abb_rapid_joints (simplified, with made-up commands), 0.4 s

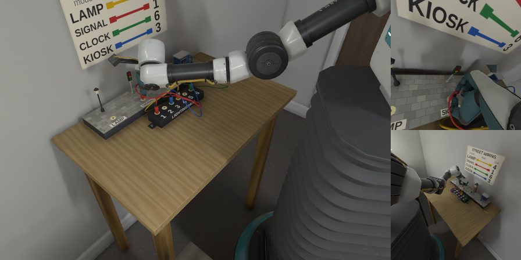R joints 48 -6 36 -40 -68 84, 660 -251 59, 13 5 -99, 38 -93 0, 5, tips 17 32 106, 18 62 108, 6 44 74, -10 40 66, -22 40 59. Torso joints 389. Base. Camera 362 514 633, 11 -72 -69, -99 -14 -1
MoveAbsJ [48.1,-6.0,36.2,-39.7,-68.3,84.5], v10, fine, tool0;
g_MoveTo 5.2;
Set_thumb [17.3,32.4,106.4];
Set_index [17.9,61.8,107.6];
Set_middle [6.3,43.6,73.7];
Set_ring [-9.9,40.3,65.9];
Set_little [-21.8,39.7,58.7];
Set_torso [389.3];
Set_base [0.0,0.0,0.0];

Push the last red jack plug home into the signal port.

MoveAbsJ [48.7,-5.8,35.2,-39.6,-67.8,84.7], v10, fine, tool0;
g_MoveTo 0.0;
Set_thumb [17.3,36.4,106.4];
Set_index [18.0,55.8,107.7];
Set_middle [6.1,43.7,74.3];
Set_ring [-9.9,40.4,66.1];
Set_little [-21.0,38.9,59.4];
Set_base [0.0,0.1,0.0];
